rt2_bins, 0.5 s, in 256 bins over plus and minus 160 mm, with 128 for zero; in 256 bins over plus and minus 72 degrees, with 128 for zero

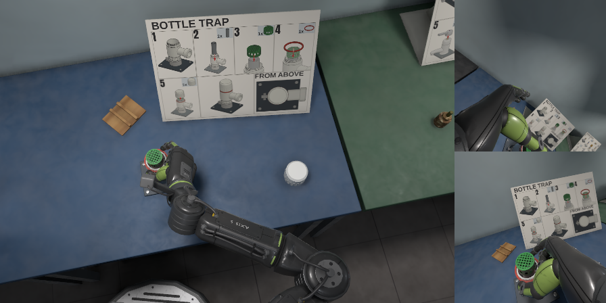R 510 -69 132, 25 66 -71, 93 -36 0, 37, tips 15 11 124, 15 81 125, 7 44 67, -10 41 59, -22 41 54. L 416 173 424, 53 -83 -18, -79 -56 24, 96, tips 15 12 123, 21 -106 124, 4 -106 125, -13 -107 122, -28 -104 102. Base. Camera 206 -273 1096, 33 4 -94, 8 -100 -1

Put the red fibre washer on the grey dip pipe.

0 128 129 120 128 128 128 197 128 128 128 128 128 128 128 128 128 128 128 128 128 128 128 128 128 128 128 128 128 0 128 128 128 128 128 128 128 128 128 128 128 128 128 128 128 128 128 128
